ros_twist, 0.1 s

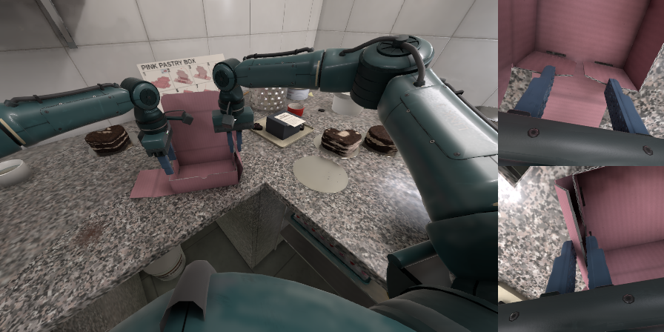R 538 -93 100, -1 -1 -100, 6 100 -1, 13. L 546 112 72, 1 -1 -100, -100 6 -1, 57. Base. Head -15 42. Camera 109 -22 410, 72 -19 -67, -26 -97 0

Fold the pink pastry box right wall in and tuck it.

right_twist: {linear: {x: -0.001, y: -0.007, z: 0.004}, angular: {x: 0.07, y: -0.04, z: 0.00}}
right_gripper: {position: 0.015}
left_twist: {linear: {x: 0.000, y: 0.000, z: 0.000}, angular: {x: 0.00, y: 0.00, z: 0.00}}
left_gripper: {position: 0.057}
cmd_vel: {linear: {x: 0.000, y: 0.000}, angular: {z: 0.00}}
head: {pan: 0.00, tilt: 0.00}
